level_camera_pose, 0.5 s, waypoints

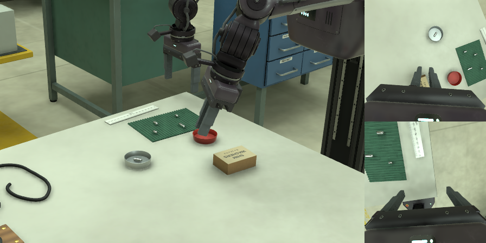R 12 614 1553, 0 100 0, -59 0 80, 110. L 58 568 1173, -32 95 2, -16 -7 98, 18. Camera 670, 1 43 90, 100 -2 0
R503654638500600500441500580110 L514642543468595502484493598018

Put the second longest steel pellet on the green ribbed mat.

L486653545445582515526500597018
